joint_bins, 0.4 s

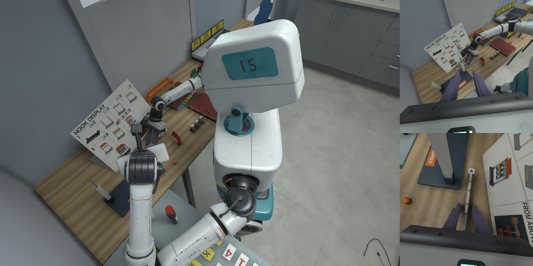R joints 61 49 -72 96 -99 59 -20, 528 -154 19, 23 44 -87, 88 -47 0, 35. L joints 84 45 -26 122 -74 100 20, 373 115 416, 35 -61 -71, -87 -50 0, 38. Torso joints 391. Base. Camera 106 470 1012, 13 -59 -79, -99 -15 -5

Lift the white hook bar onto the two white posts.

127 129 128 129 128 126 127 0 128 128 128 128 128 128 128 76 128 128 128 128
